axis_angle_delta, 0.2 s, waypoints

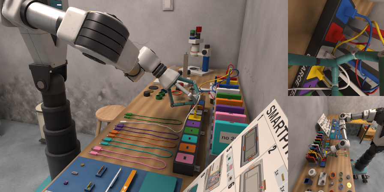R 633 50 59, 77 0 -64, 63 -11 77, 0, tips 0 -5 164, 6 1 168, -7 2 168. Base. Camera 611 -766 409, -23 90 -36, 97 25 -1

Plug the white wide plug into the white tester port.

position: 0.0 0.0 -0.3; rotation: -0.19 0.77 0.61 0.1; thumb: 0.0 0.7 -0.4; index: -1.8 -0.8 -1.1; middle: 1.7 -0.7 -1.0
base: 0.0 0.0 0.0
